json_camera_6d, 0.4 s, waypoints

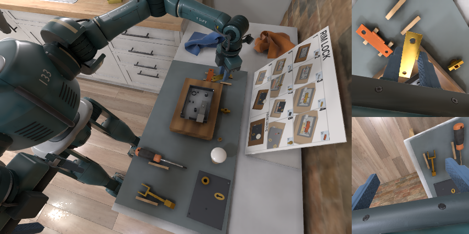R -240 161 343, 8 46 88, 44 -81 38, 110. L 199 -176 706, 7 45 89, 31 84 -45, 27. Base. Camera 656, -7 -47 -88
{"right": {"position": [-0.240, 0.161, 0.343], "rotation": [-0.893, -0.361, 0.269, 0.443, -0.811, 0.383], "gripper": 0.110}, "left": {"position": [0.199, -0.176, 0.706], "rotation": [0.949, -0.305, 0.077, 0.306, 0.838, -0.451], "gripper": 0.027}, "base": [0.000, 0.000, 0.000]}

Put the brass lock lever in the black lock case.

{"right": {"position": [-0.240, 0.161, 0.343], "rotation": [-0.893, -0.361, 0.269, 0.443, -0.811, 0.382], "gripper": 0.110}, "left": {"position": [0.167, -0.148, 0.676], "rotation": [0.881, 0.384, -0.274, -0.467, 0.799, -0.378], "gripper": 0.000}, "base": [0.000, 0.000, 0.000]}
